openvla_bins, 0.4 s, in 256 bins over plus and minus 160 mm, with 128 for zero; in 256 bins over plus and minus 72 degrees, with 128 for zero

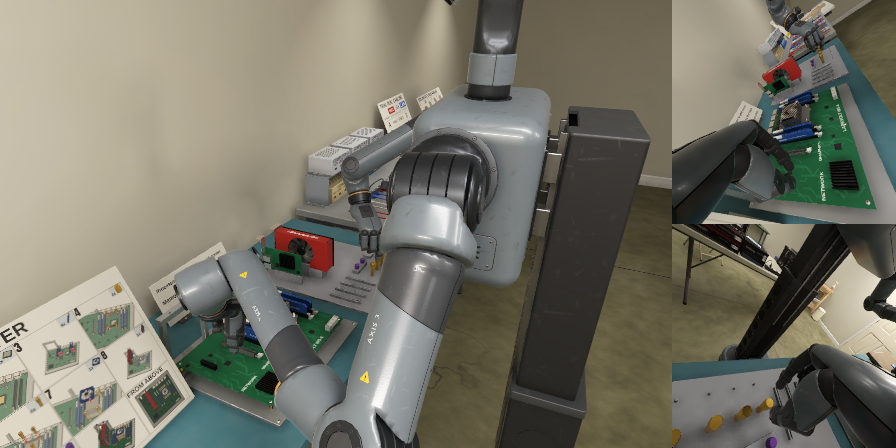R 100 77 1298, 0 91 42, 29 40 -87, 11, tips 17 27 124, 25 66 125, 6 44 75, -13 40 66. L -193 226 891, 0 90 43, 6 43 -90, 0, tips 17 -36 124, 24 -56 125, 6 -44 75, -13 -40 67. Base. Camera 702, 0 -90 -43

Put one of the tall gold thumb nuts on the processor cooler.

128 147 136 129 128 128 30 128 128 128 128 128 128 128 128 128 128 128 128 128 128 128 128 128 128 0 128 128 128 128 128 128 128 128 128 128 128 128 128 128 128
